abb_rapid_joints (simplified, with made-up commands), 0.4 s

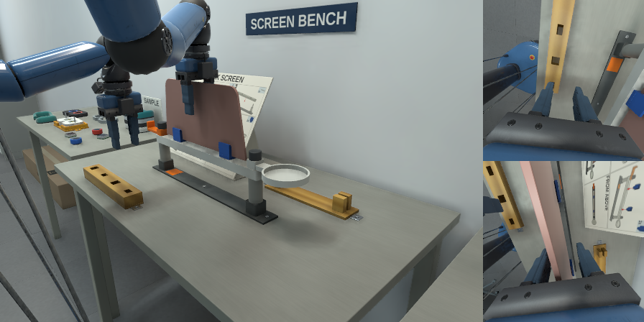R joints -29 26 81 0 -108 130, 522 33 225, 0 0 -100, 98 -18 0, 50. L joints -9 -7 111 0 -104 -91, 383 168 147, 0 0 -100, 98 -18 0, 39. Torso joints 832. Base. Camera -95 -592 387, 74 59 -33, 62 -79 -2
T_ROB_R: MoveAbsJ [-29.3,26.2,81.4,0.2,-107.6,129.5], v10, fine, tool0;
T_ROB_R: g_MoveTo 50.0;
T_ROB_L: MoveAbsJ [-9.0,-7.5,111.1,0.0,-103.6,-91.3], v10, fine, tool0;
T_ROB_L: g_MoveTo 39.3;
Set_torso [832.1];
Set_base [0.0,0.0,0.0];

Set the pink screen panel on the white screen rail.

T_ROB_R: MoveAbsJ [-28.5,22.6,96.5,-0.1,-110.1,129.1], v200, fine, tool0;
T_ROB_L: MoveAbsJ [-9.1,-7.5,111.2,0.0,-103.6,-91.3], v10, fine, tool0;
Set_base [-0.1,-0.2,0.0];
